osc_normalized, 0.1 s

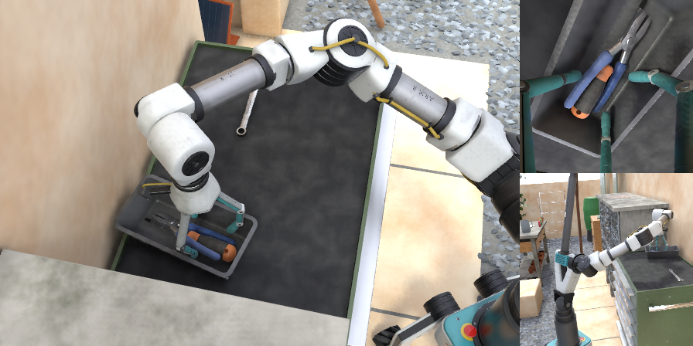R 669 -334 37, 0 0 -100, -75 -66 0, 79, tips 0 -49 199, 39 22 200, -39 22 199. Base. Camera 720 169 1068, -16 -48 -86, -92 39 -5

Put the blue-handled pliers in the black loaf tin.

[0.000, 0.001, 0.110, 0.000, 0.000, 0.000, 0.37, 0.000, 0.041, -0.007, -0.053, -0.031, -0.011, 0.053, -0.028, -0.009, 0.000, 0.000, 0.000]
